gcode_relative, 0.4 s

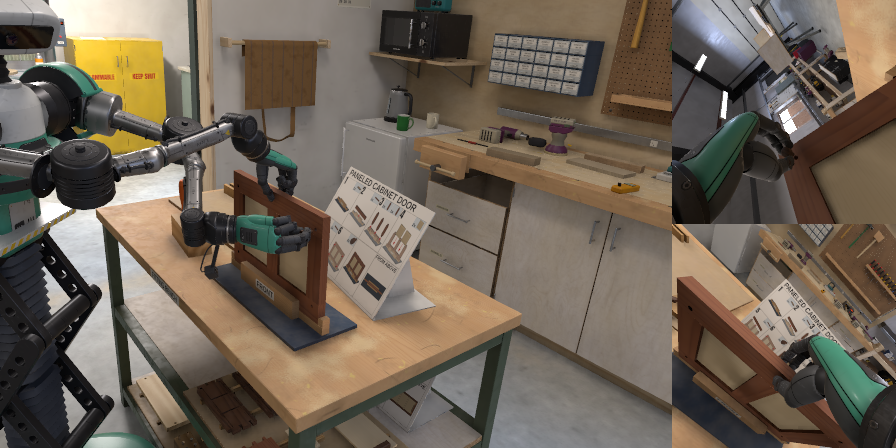R 551 176 280, 5 7 -100, 57 82 9, 13, tips 20 39 121, 22 69 124, 3 65 123, -10 40 66, -21 39 60. L 644 27 256, 70 71 0, -71 70 0, 8, tips 15 -36 124, 24 -59 125, 6 -58 124, -10 -43 56, -22 -42 51. Base. Camera 829 -1025 700, -10 93 -37, 99 13 6

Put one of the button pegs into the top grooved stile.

T1 G91 G1 X0.0 Y0.0 Z0.0 A0.0 B0.0 C0.0 S0.0
T2 G91 G1 X0.9 Y1.8 Z0.2 A0.0 B0.0 C0.0 S0.0
